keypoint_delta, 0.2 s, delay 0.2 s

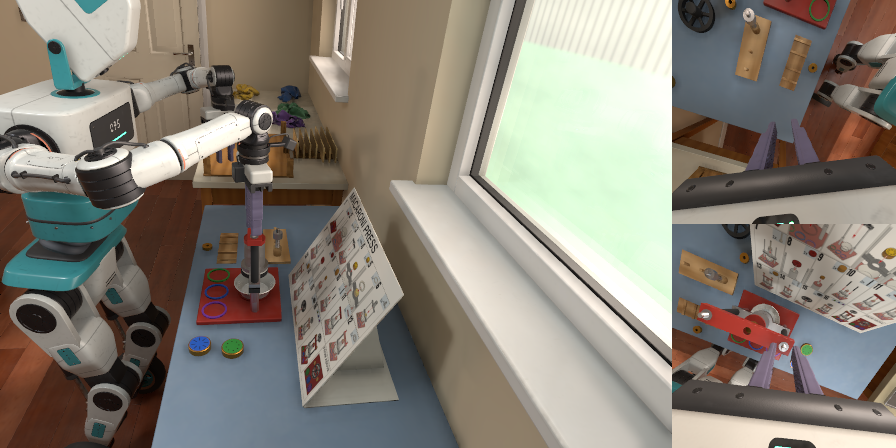R -147 514 867, 0 100 0, 41 0 -91, 29. L -316 531 1319, 0 100 0, -80 0 -59, 28. Base. Camera 786, 4 49 87, 100 -9 0

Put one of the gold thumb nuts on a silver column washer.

R452481445503500503495500500 L489577441500499474501499525 B500500500
